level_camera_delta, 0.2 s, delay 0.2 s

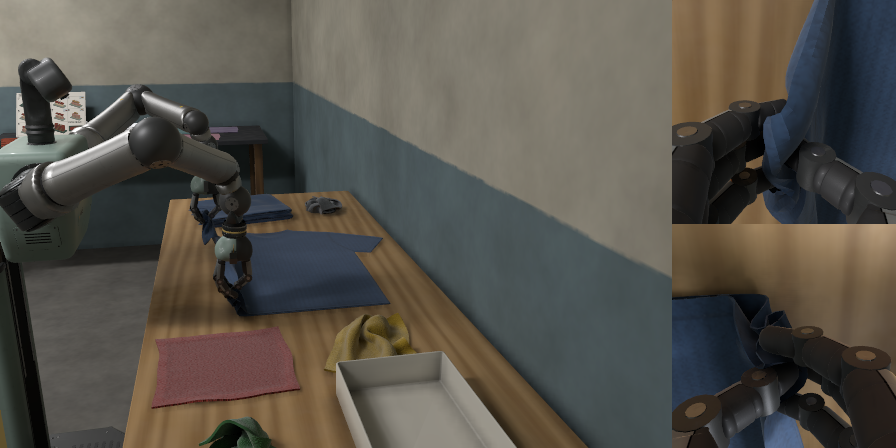R -262 617 1457, -7 100 -1, -97 -8 -21, 0, tips 0 0 141, 23 -5 141, 0 14 149, -23 -3 143. L -415 563 1914, -5 100 -1, 98 5 21, 1, tips 0 6 142, 23 -4 144, 0 -14 147, -23 -5 144. Base. Camera 674, 0 29 96, 100 0 0

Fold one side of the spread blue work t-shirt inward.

R527492506499500504500t500513492i500500500m500479492r500498498 L559481514501500502499t500492496i500501500m500510497r500502499 B500500500
